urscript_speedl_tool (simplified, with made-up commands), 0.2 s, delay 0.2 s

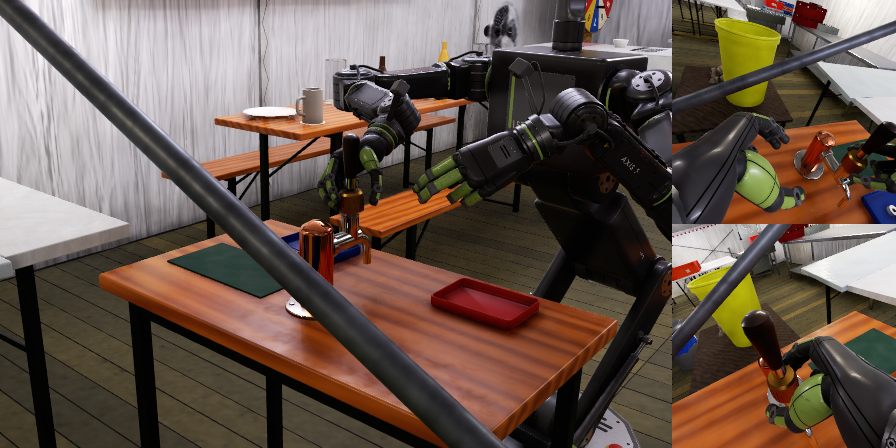R 37 345 1184, 10 64 -76, -99 0 -13, 47, tips 15 18 124, 24 80 126, 6 80 125, -10 40 66, -21 39 59. L 157 290 1063, -55 65 53, 70 -1 72, 59, tips 15 -10 124, 24 -84 125, 6 -84 125, -10 -41 66, -21 -39 59. Camera 1315, 0 31 95, 100 -1 0

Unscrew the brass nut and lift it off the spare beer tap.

right: speedl(in_tool([-0.038, 0.070, -0.049, 0.00, 0.00, 0.00]), a=5)
right: rq_move(141)
right: set_thumb([0.000, 0.000, 0.000])
right: set_index([-0.001, 0.010, 0.003])
right: set_middle([0.000, 0.000, 0.000])
right: set_ring([0.000, 0.000, 0.000])
right: set_little([0.000, 0.000, 0.000])
left: speedl(in_tool([-0.001, 0.003, -0.002, 0.00, 0.00, 0.00]), a=5)
left: rq_move(97)
left: set_thumb([0.000, 0.000, 0.000])
left: set_index([0.000, 0.000, 0.000])
left: set_middle([0.000, 0.000, 0.000])
left: set_ring([0.000, 0.000, 0.000])
left: set_little([0.000, 0.000, 0.000])
